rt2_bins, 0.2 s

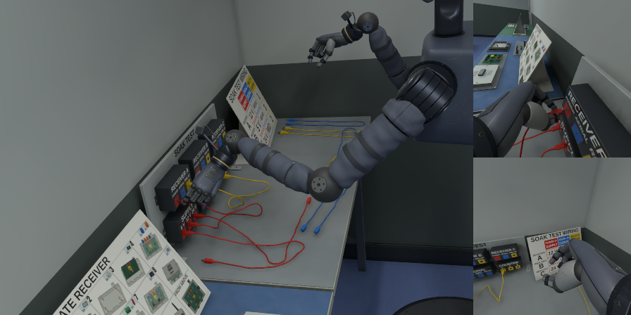R 536 -277 382, 41 52 -75, 89 -40 21, 13, tips 15 27 124, 15 67 126, 7 43 74, -10 40 66, -21 40 59. L 712 384 176, 66 14 -74, 22 -98 1, 0, tips 15 -35 125, 16 -56 126, 7 -45 63, -10 -43 56, -22 -42 51. Base. Camera -164 1499 953, 47 -77 -43, -88 -46 -15

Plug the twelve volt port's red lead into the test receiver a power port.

0 128 128 128 128 128 128 220 128 128 128 128 128 128 128 128 128 128 128 128 128 128 128 123 127 128 128 128 128 255 128 139 133 125 118 133 128 128 128 128 128 128 128 128 128 128 128 128
